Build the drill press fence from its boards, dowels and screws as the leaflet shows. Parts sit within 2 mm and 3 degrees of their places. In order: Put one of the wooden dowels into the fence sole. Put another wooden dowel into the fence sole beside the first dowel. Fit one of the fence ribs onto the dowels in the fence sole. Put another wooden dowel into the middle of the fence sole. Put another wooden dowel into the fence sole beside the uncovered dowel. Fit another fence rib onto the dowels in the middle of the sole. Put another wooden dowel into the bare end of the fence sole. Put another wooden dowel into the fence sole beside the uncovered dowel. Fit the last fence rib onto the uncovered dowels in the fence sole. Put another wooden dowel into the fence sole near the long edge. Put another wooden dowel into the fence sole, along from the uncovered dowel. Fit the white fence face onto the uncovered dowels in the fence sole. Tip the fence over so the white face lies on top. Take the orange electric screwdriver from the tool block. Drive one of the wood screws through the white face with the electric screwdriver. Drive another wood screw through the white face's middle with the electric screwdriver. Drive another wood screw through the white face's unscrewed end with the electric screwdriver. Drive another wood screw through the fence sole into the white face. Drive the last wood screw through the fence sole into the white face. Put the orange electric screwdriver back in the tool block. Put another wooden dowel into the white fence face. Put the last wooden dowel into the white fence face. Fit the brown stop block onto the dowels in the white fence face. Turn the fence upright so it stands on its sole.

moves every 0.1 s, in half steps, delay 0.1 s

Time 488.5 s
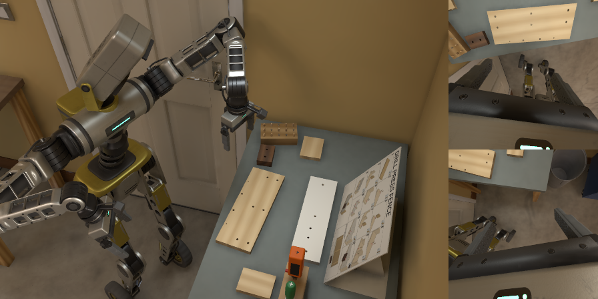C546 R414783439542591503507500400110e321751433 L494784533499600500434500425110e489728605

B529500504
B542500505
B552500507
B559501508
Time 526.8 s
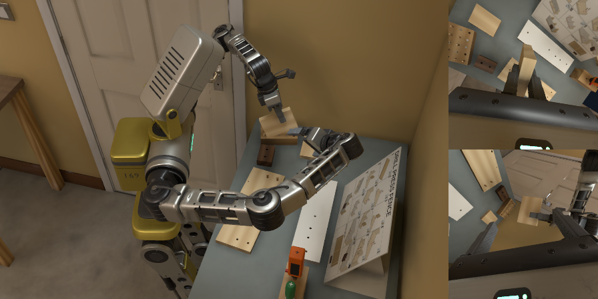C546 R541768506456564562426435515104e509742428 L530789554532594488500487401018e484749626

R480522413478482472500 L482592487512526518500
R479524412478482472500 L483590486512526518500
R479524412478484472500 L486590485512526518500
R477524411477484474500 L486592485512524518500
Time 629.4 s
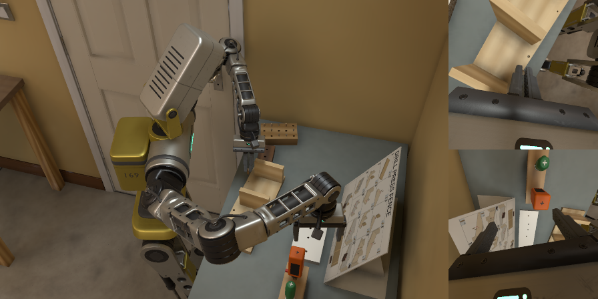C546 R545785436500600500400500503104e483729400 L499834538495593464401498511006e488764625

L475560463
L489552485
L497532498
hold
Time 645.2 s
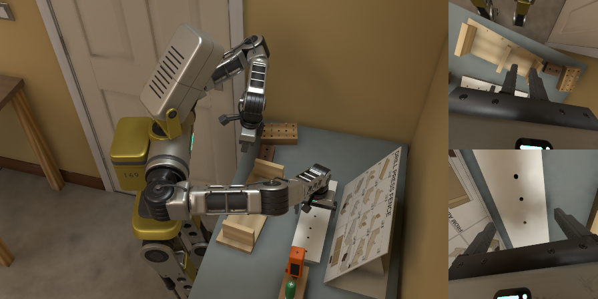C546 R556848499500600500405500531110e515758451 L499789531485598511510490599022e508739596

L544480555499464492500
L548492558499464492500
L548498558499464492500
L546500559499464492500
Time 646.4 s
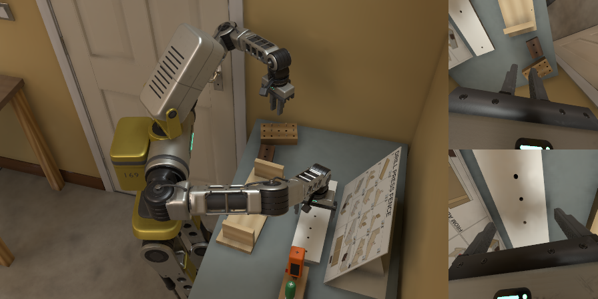C546 R556848499500600500405500531110e515758451 L527784567499600500435499576022e487744624

L505500506501496498500
hold
hold
R503522500 L498500499
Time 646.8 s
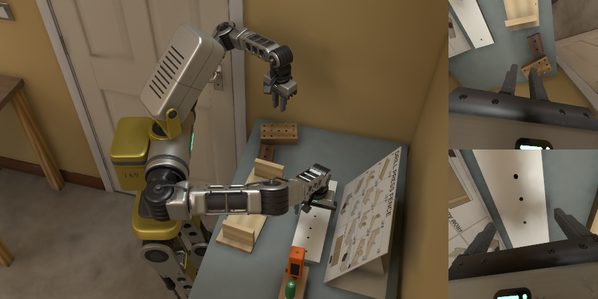C546 R556848499500600500405500531110e515758451 L529784569500600500431500573022e486744625

R503544500
R501550498
R501542498
R500530500
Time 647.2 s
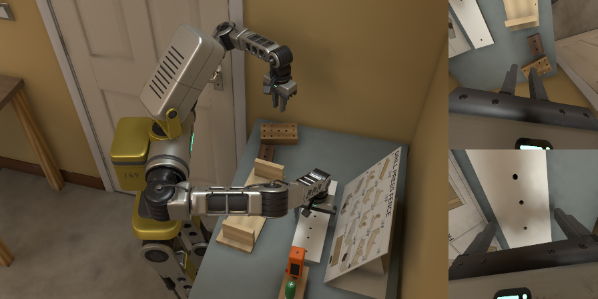C546 R556855499500600500405500531110e515763452 L529784569500600500431500573022e486744625

R500520500
hold
hold
R500500500500500500460
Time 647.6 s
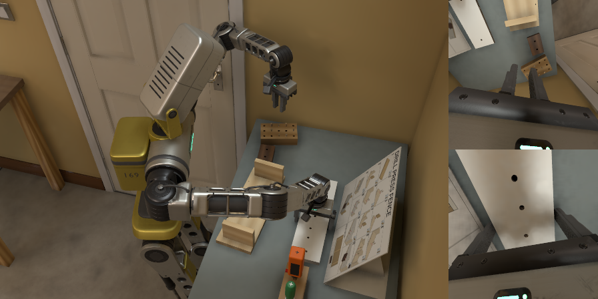C546 R557860499500600500405500531110e515767454 L529784569500600500431500573022e486744625

R500500500500500500460
R500500500500500500460
R500500500500500500490
R500500500500500500490
R500500500500500500490
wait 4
R500488500 L506492485498492499500
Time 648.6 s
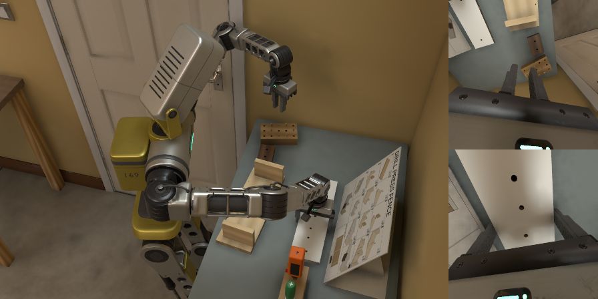C546 R556860499500600500405500531102e515767454 L529784569500600500431500573022e486744625

R500474500 L511484466496484499500
R502452501 L518472447491476499500
R502438501 L523464433490468498500
R503440502503496495500 L523462426490464498500
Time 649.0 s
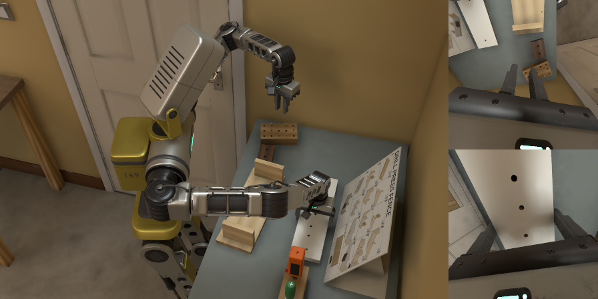C546 R556855499500600500405500531102e515763452 L532781563501600497424503565022e490742621

R502450501506488492500 L524462424488464499500e534470455
R503444500508480486500 L524462424486466500500e529470455
R505432496511476481500 L524462427486466500500e528472453
R506426487512474476500 L523462426486466502500
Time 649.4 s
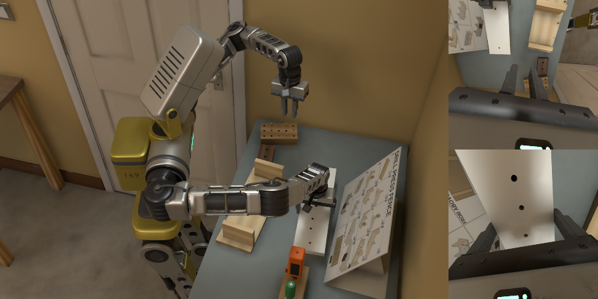C546 R557843499506600503403505523102e515754447 L537773547503599489410508543022e497736611

R507430480512474476500 L523462426486466502522
R506436477510474475500 L523462426487466505500
R506438477508476474500 L524462427487466505500
R506440475507476476500e471458448 L523462426485466507500
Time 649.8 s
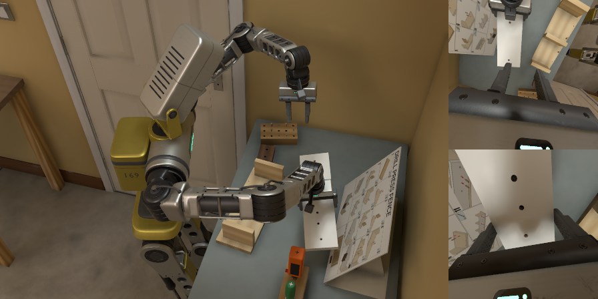C546 R558829496522596514402522504102e511743434 L542765531504598480402508517044e503731600

R506442475506478475500e469466447 L523464426485468507500
R506442475507478473500e469488439 L523466426484468509500
R507444476505478472500e467498435 L523468426486468510500
R508444474505480472500e466504437 L523468426485468511500
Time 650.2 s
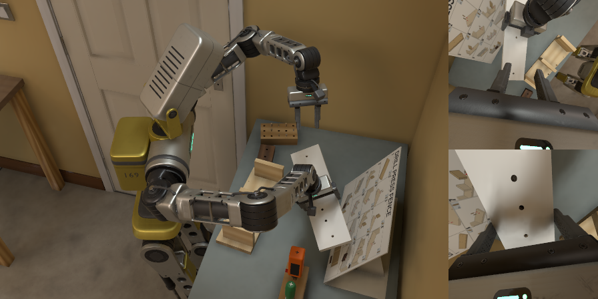C546 R559817490537590523409540489102e504736422 L547757515504596471400502492044e507727588

R506444475503482471500e465512439 L522470423485468511500
R506446475503482471500e463508445 L522476423486468512500
R506448475502480470500 L519484423486470512500
R504448476502482470500 L516506431487470515500
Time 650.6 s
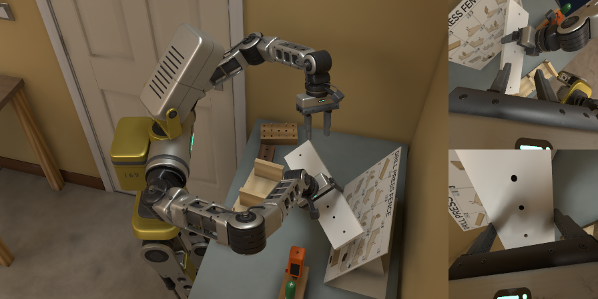C546 R561804484553578533425561476102e495737407 L553750496503592462406489466044e510725569

R503448478500484468500e461520451 L510528441487472515500
R504448476498484467500 L505538457488476514500
R506452475497484469500 L503534475491482509500
R503450478497486469500 L500520490497492505500
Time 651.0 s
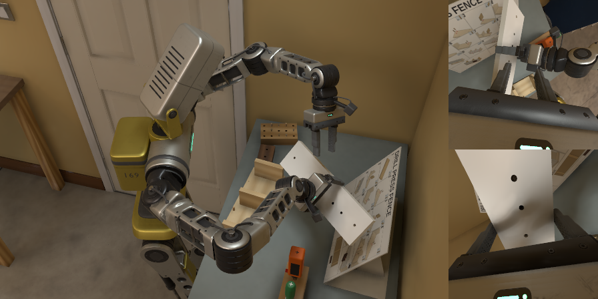C546 R562794480564566539443575467102e489740400 L554755486502589455415477452044e511728565

R503450478496486468500 L498506499499498502500
R503450478496486468500
R504450476496488468500e464508475
R503452478494488467500
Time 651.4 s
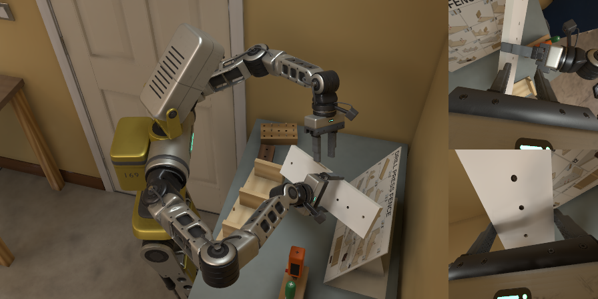C546 R563784475573551545466585459102e481743393 L554757484501588453418474449044e512729565

R500454478493488468500
R502454477493490468500
R503454478492492470500
R503464482493494475500
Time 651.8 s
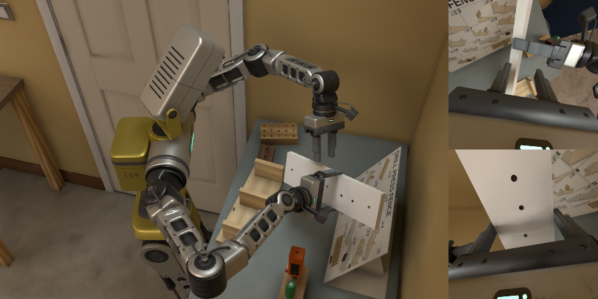C546 R564773469581533549494587451102e472747387 L554757484501588453418474449044e512729565

R501472488495494482500 L500500500
R499484494
R500494497501500496500
hold
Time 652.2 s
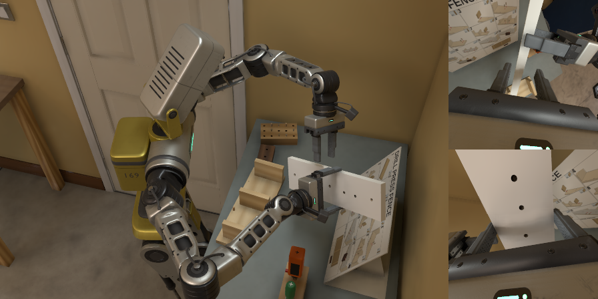C546 R564768467582526551505585448102e470748386 L555757484501588453418474449044e512729565

hold
L501518491500502500500
L503536482
L504550476
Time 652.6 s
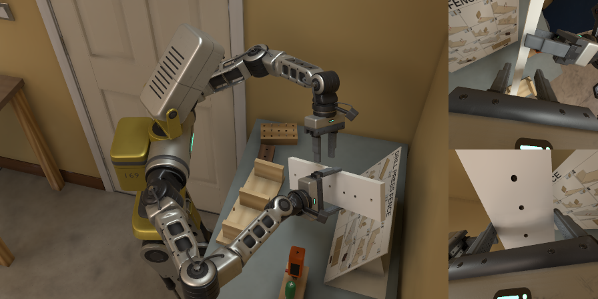C546 R564769467582526550505585448102e470748386 L555760483501588453417474450044e513731564

L502552472
L501554471
L501554471
L501554471498500499500
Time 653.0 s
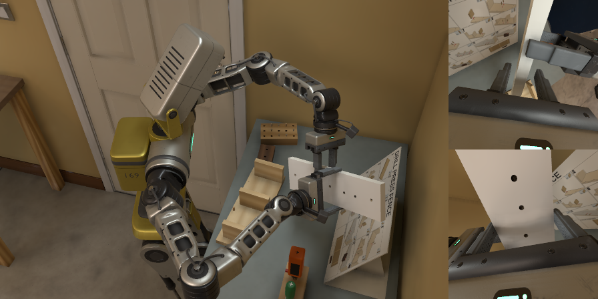C546 R564769467582526550505585448102e470748386 L555770478501589453417475450044e514735562

L499552473
L499540480
L498522489
L501508496
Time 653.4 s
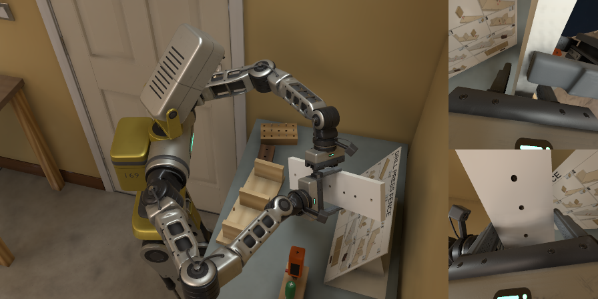C546 R564769467582526550505585448102e470748386 L555780472501588453417474450044e516740558

hold
hold
L497500500500500500460
L497500500500500500460
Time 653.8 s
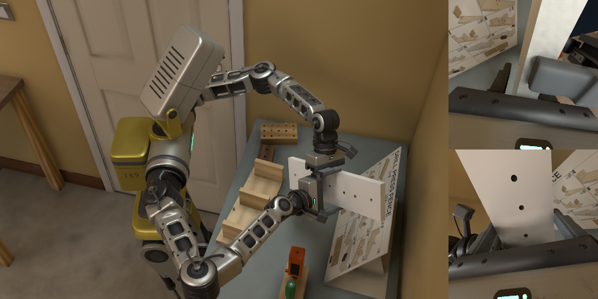C546 R564769467582526551505585448102e470748386 L556782472501588453417474450044e516741558

L500498500500500500467
hold
R500498500500500500500
hold
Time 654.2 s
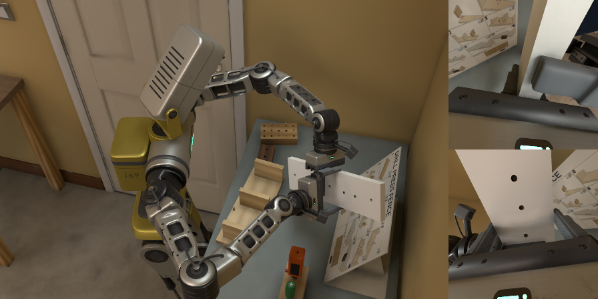C546 R564769467582526551505585448102e470748386 L556782472501588453417474450018e516741558

hold
R502500501500500500510
hold
hold
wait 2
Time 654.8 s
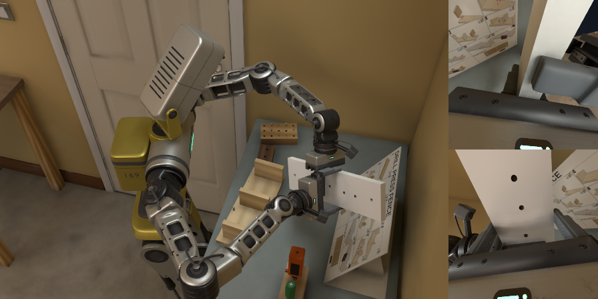C546 R564769467582526551505585448102e470748386 L556782472501588453418474450018e516741558

hold
R497502498
R482496490e483494496
R468490480 L503496502
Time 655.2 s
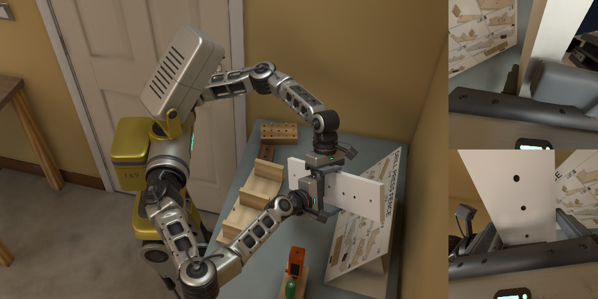C546 R564768467582526551505585448110e470748386 L555782472501588453417474450018e516741558

R451484468 L511500508
R442484464499500502500 L523504516
R455488474492498504500 L536508522
R471496485485498507500 L538508529
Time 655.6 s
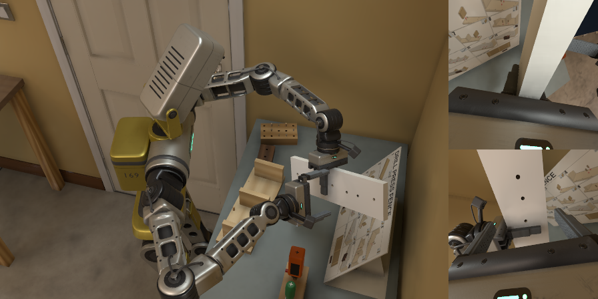C546 R553765460582527551505585448110e458749382 L559783474501588453417474450018e516742558

R478500487476496513500e487498498 L530496548
R473504483470494515500e490496498 L512480567501502498500e498484552
R468508483466492518500 L474460569509508497500
R465514483466492518500 L441452566519514497500
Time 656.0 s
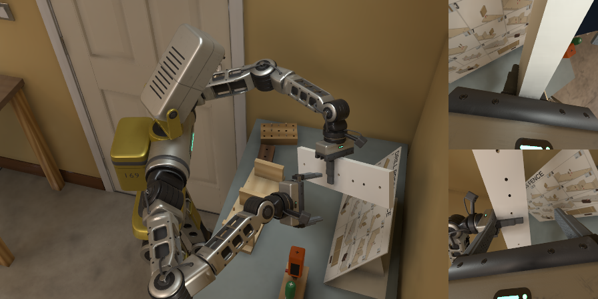C546 R548765457577543547500574433110e454749381 L563782485501589454417475451018e517742563

R468522483467492519500 L433452575524518497500
R471526482467494519500 L443460589525520496500
R475528483466494518500 L459474603525522496500
R474528482466494518500 L469488610524524497500
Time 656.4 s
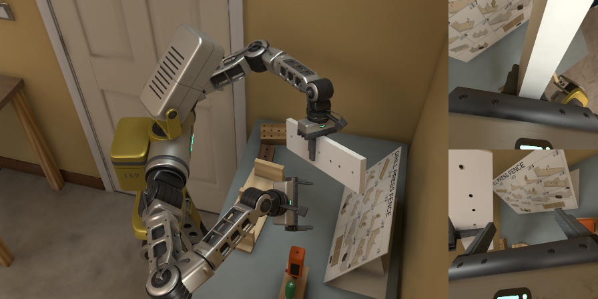C546 R541770453568563537495555417110e454747381 L551773502499595470410486459018e513733576

R474530482466494518500 L463494606524524497500
R475530483466494518500 L449498594522524496500
R475528483466492518500 L424498564519526497500e471480553
R474528482466494518500 L405500531518526498500e474476533
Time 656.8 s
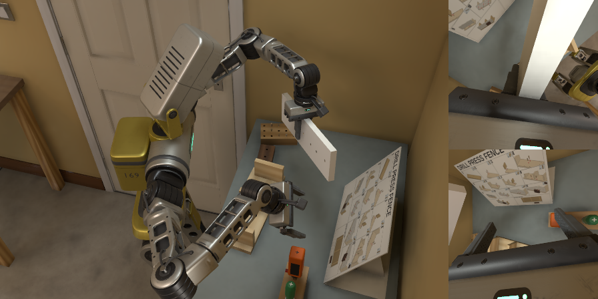C546 R536777449557579522494531405110e456743383 L541772523498599487403495475018e507730590

R472528481466494518500 L396504503518526498500e482478512
R475528480467494519500e520468517 L395514490516526499500e490482498
R481522485474496516500 L400534489514528498500
R485514490480496511500 L411554494511528498500
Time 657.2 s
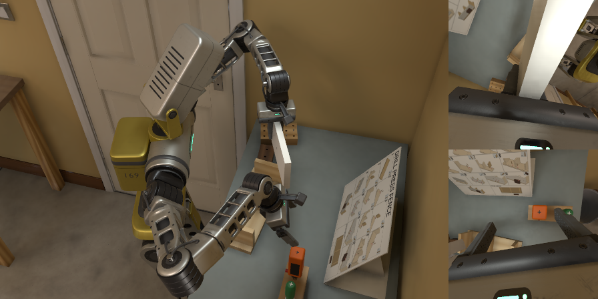C546 R530782445545589504496507400110e461736385 L520775524499600499400499494018e503725594

R492508494 L426574502508526499500
L437586507507526500500
L448592512506528499500e517528497
R500500500 L455596515503528500500e517532497
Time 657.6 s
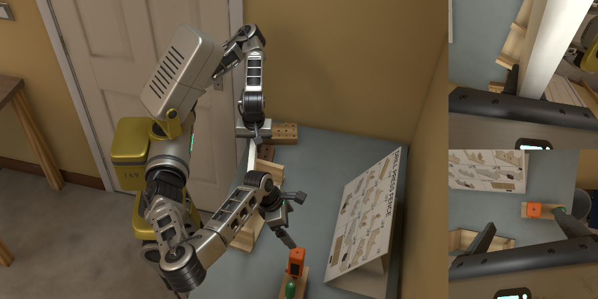C546 R529784444542591499497500400110e462734387 L504791525501600507401500514018e505728593

L461598517502526501500e519540497
L466598518500526500500e520546499
L469598517497524500500e518554498
L469598517497520500500e518558498
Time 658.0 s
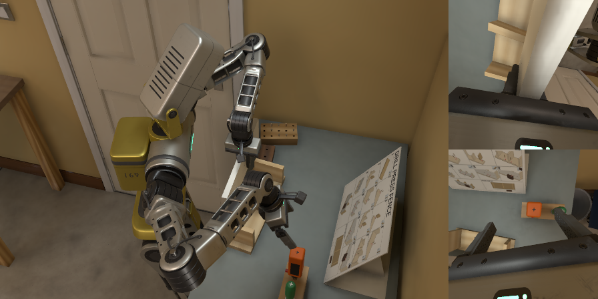C546 R529784444542591499497500400110e462734387 L496816529503600507406500535018e511739592

L469598517497512500500e517562493
Re504504501 L471596517e514564490
L480578511e511552491
L491554506
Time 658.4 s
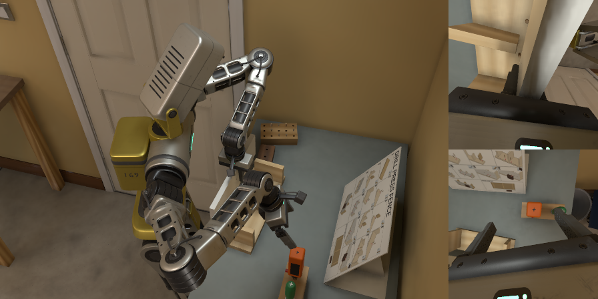C546 R529784444542591499497500400110e462734387 L490835532503600506408500540018e514750590

L498526503
hold
hold
hold
hold
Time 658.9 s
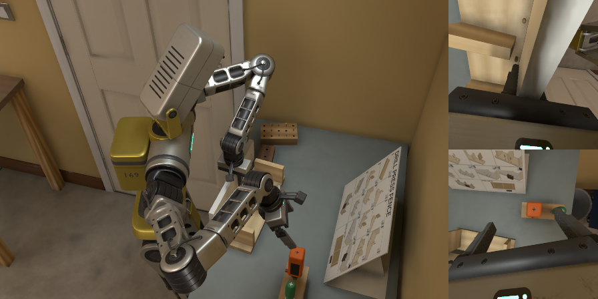C546 R529784444542591499497500400110e463735387 L490840532503600506408500540018e515755589

L511516491
L522534486499500502500
L518532488
L509518494
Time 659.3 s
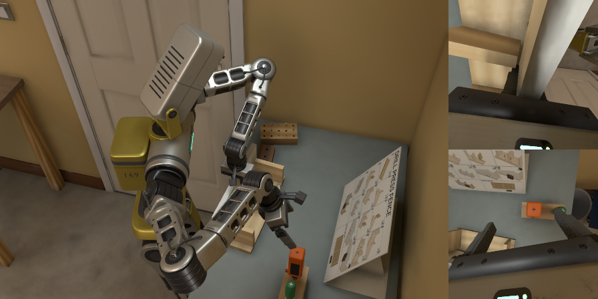C546 R529784444542591499497500400110e463735387 L493846530502600506408499540018e515759587

L503510500
L500508500
L500510500
L500512500
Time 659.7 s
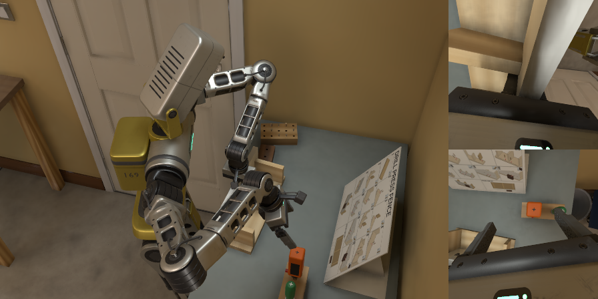C546 R529784444542591499497500400110e463735387 L493848530502600506408500540018e515760587

L500516500
L500520500
hold
L500516500
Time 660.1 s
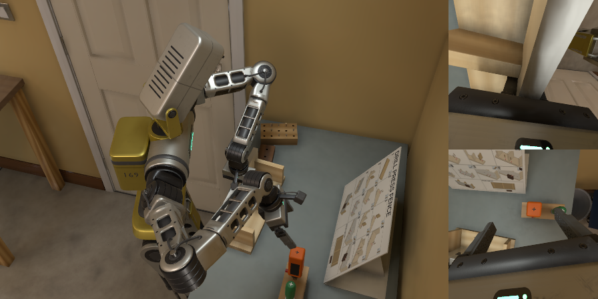C546 R529784444542591499497500400110e463735387 L493849530502600506409500540018e515761587

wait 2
L500524500
L500534500
L500532500
L500536500
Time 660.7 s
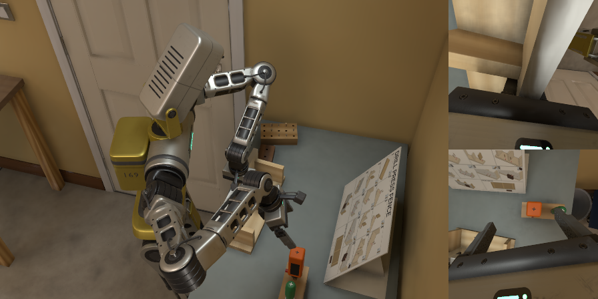C546 R529784444542591499497500400110e463735387 L493850530502600506409500540018e515762587

L500572500
L500608500e500570476
L503498500
hold
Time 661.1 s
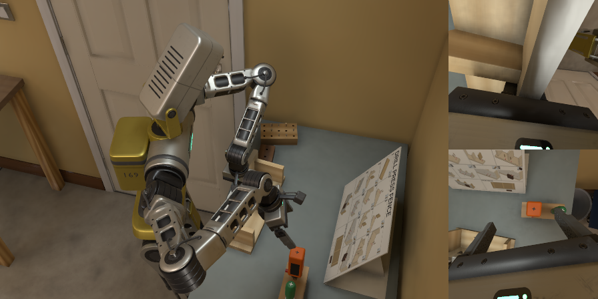C546 R529784444542591499497500400110e462735387 L493852530502600506408500540018e515763587

hold
hold
hold
L500506500
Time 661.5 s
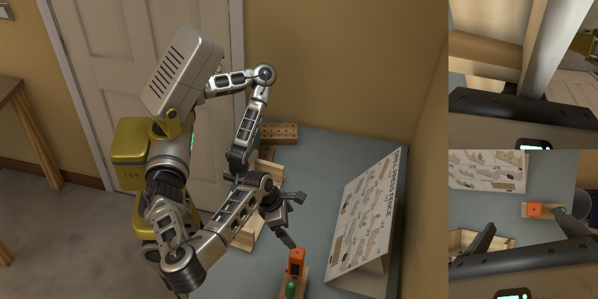C546 R529784444542591499497500400110e462735387 L493852530502600506409500541018e515763587

R500502500 L499514502
L499516502
L499524502
L499562502
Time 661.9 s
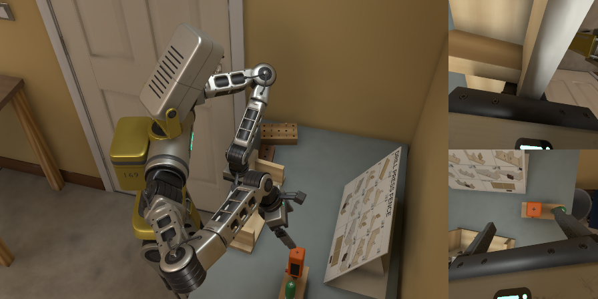C546 R529784444542591499497500400110e463735387 L493852530502600506409500541018e515763587

L499600502
L503498500500500500500
hold
hold
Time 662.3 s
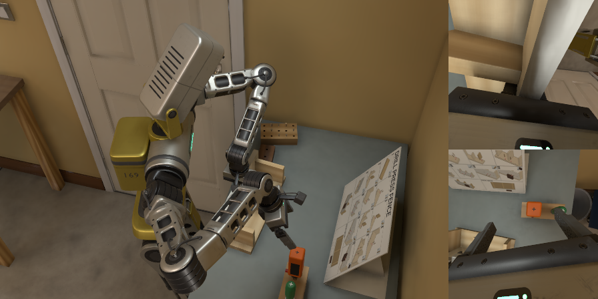C546 R529784444542591499497500400110e463735387 L494852530502600506409500541018e515764587

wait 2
L497506500
L494512501500498500500
L494514501
L494522501
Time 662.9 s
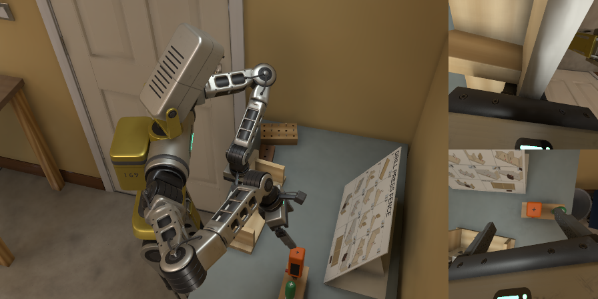C546 R529784444542591499497500400110e463735387 L494852530502600505409500541018e515764587

L496560502
L496598502
L503498500500500500500
hold
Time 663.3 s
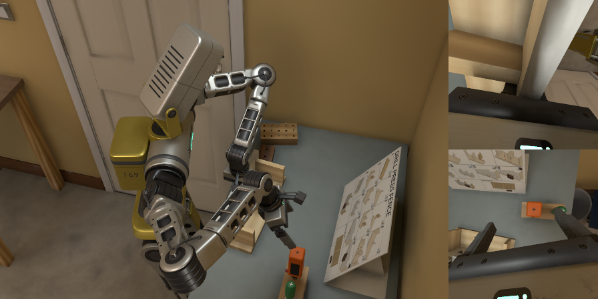C546 R529784444542591499497500400110e463735387 L494852530502600505409500541018e515764587

hold
L500498500
hold
L500496500
L500488500
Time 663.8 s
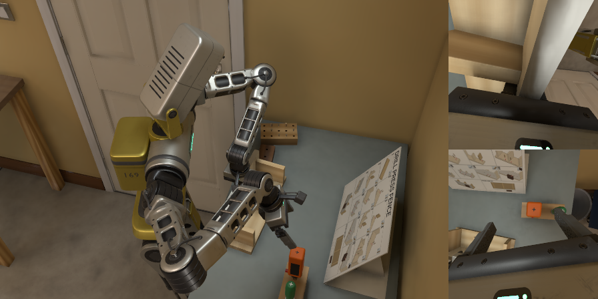C546 R529784444542591499497500400110e463735387 L494852530502600505409500541018e515764587

L500476500
L501454498498500499500
L501438496
L498448496496496502500
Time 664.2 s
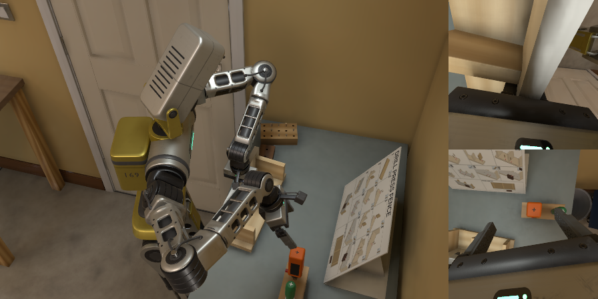C546 R529784444542591499497500400110e463735387 L494845530501600507409498541018e515759588

L497462498500488510500
L497470500503482517500
L497468498502478521500
L498470499500476524500
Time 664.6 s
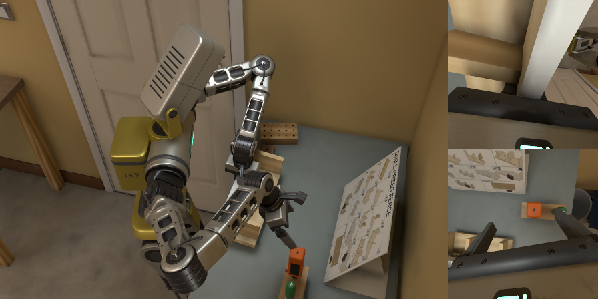C546 R529784444542591499497500400110e463735387 L493839531489599509406487531018e514757590

L502470497500476524500
L507472497500476524500
L509474494499478526500
L512476494499478526500
